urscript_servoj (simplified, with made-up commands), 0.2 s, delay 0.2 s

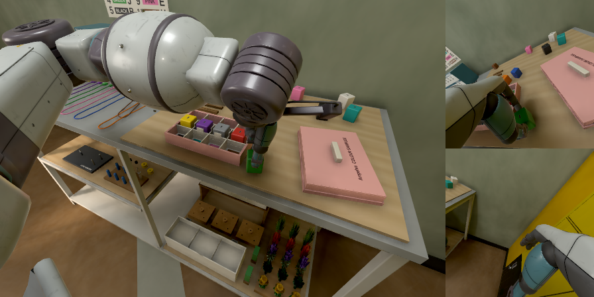R joints 43 98 18 109 93 -76 22, 635 -538 248, 0 0 -100, 100 0 0, 119, tips 21 -14 152, 30 130 154, 6 130 155. L joints 135 60 -89 141 63 -108 110, 581 234 66, 3 2 -100, -81 -58 -3, 19, tips 21 -30 153, 23 -84 154, 9 -54 88. Torso joints 269. Base. Head 40 39. Camera 247 55 378, 59 50 -63, 64 -77 0
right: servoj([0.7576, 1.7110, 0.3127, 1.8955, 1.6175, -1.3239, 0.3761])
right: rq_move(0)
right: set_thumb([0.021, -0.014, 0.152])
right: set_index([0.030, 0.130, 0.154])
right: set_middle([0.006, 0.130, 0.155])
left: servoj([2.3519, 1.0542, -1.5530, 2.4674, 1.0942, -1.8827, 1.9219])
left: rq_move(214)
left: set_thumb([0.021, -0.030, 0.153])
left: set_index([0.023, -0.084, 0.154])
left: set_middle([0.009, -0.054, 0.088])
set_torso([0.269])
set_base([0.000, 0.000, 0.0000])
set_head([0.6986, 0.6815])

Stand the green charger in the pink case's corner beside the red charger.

left: servoj([2.3939, 1.1282, -1.5185, 2.4686, 1.1143, -1.7490, 1.6730])
left: rq_move(246)
left: set_thumb([0.022, -0.042, 0.151])
left: set_index([0.024, -0.073, 0.152])
left: set_middle([0.009, -0.055, 0.083])
set_head([0.6961, 0.6821])
